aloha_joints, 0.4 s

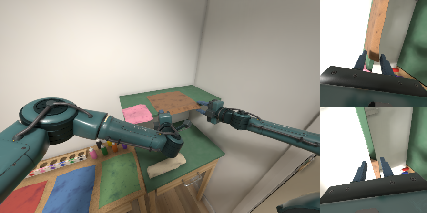R joints 52 79 -63 107 -3 -9 -4, 584 -343 1158, 94 31 -16, -16 -3 -99, 39. L joints 97 -7 -113 94 17 -90 27, 539 -115 1154, 98 -7 -17, -18 -2 -98, 38. Torso joints 506. Base. Head -12 30. Camera 118 -19 1458, 85 -18 -50, -21 -98 0
[1.697, -0.118, -1.974, 1.645, 0.293, -1.564, 0.464, 0.35, 0.903, 1.370, -1.106, 1.873, -0.056, -0.163, -0.072, 0.35, 0.506, 0.000, 0.000, 0.000, -0.209, 0.525]

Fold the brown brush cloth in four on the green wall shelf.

[1.701, -0.118, -1.965, 1.652, 0.296, -1.571, 0.463, 0.23, 0.929, 1.380, -1.127, 1.884, -0.031, -0.167, -0.087, 0.23, 0.506, 0.000, 0.000, 0.000, -0.209, 0.526]
